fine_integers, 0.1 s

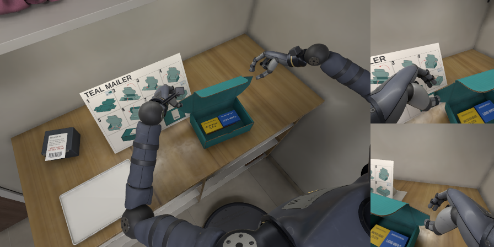R 607 -200 216, 5 57 -82, 100 0 7, 28, tips 15 25 124, 23 68 125, 6 69 125, -10 40 66, -21 39 59. L 606 152 216, 6 -58 -82, -100 0 -7, 28, tips 15 -25 125, 23 -68 125, 6 -68 125, -10 -40 66, -22 -39 59. Base. Camera 145 311 870, 47 -19 -86, -39 -92 -1
60732,-20005,21580,-18738,-19150,-6578,2812,1539,2533,12426,2323,6792,12521,621,6899,12469,-965,3988,6588,-2139,3893,5926,60569,15172,21606,18781,-19114,6680,2771,1468,-2546,12459,2333,-6826,12518,640,-6808,12520,-979,-4012,6608,-2162,-3933,5918,0,0,0

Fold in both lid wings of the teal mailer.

61193,-18696,19857,-18748,-19003,-6261,2830,1557,2545,12426,2354,6843,12469,636,6919,12474,-969,3979,6586,-2117,3895,5930,60995,14051,19886,18781,-18947,6380,2792,1480,-2569,12471,2332,-6846,12522,637,-6856,12567,-980,-4014,6618,-2143,-3934,5925,-3,1,-1
